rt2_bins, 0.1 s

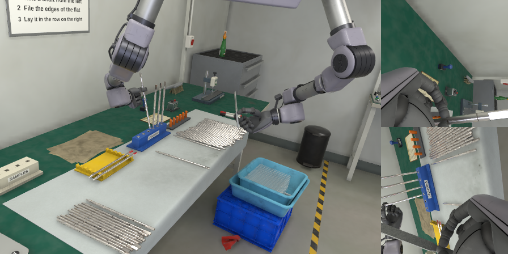R 123 -80 252, 6 97 23, 51 17 -84, 0, tips 16 34 109, 21 52 110, 5 45 62, -12 43 55, -28 40 51. L 426 238 246, 51 -84 18, -73 -31 62, 0, tips 14 -37 108, 21 -53 108, 5 -45 63, -12 -43 55, -28 -40 51. Base. Camera -938 417 646, 89 -27 -38, -24 -96 11

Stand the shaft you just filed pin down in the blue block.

0 128 128 128 128 128 128 255 128 128 128 128 128 128 128 128 128 128 128 128 128 128 128 129 130 126 128 128 128 255 128 128 128 128 128 128 128 128 128 128 128 128 128 128 128 128 128 128
